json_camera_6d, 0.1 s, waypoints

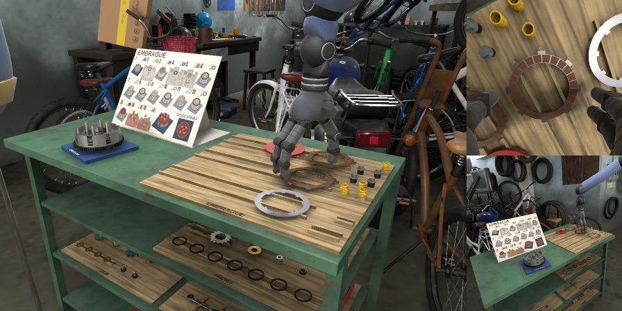R 181 15 889, -1 93 37, -88 17 -44, 134, tips 0 -79 177, 15 78 178, -15 77 178. Base. Camera 403, 0 -93 -37
{"arm": {"position": [0.181, 0.015, 0.889], "rotation": [0.469, 0.330, -0.819, -0.883, 0.167, -0.438], "gripper": 0.134, "thumb": [0.000, -0.079, 0.177], "index": [0.015, 0.078, 0.178], "middle": [-0.015, 0.077, 0.178]}, "base": [0.000, 0.000, 0.000]}

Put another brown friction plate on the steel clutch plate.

{"arm": {"position": [0.181, 0.033, 0.898], "rotation": [0.469, 0.330, -0.819, -0.883, 0.167, -0.438], "gripper": 0.134, "thumb": [0.000, -0.080, 0.177], "index": [0.015, 0.077, 0.177], "middle": [-0.015, 0.077, 0.178]}, "base": [0.000, 0.000, 0.001]}
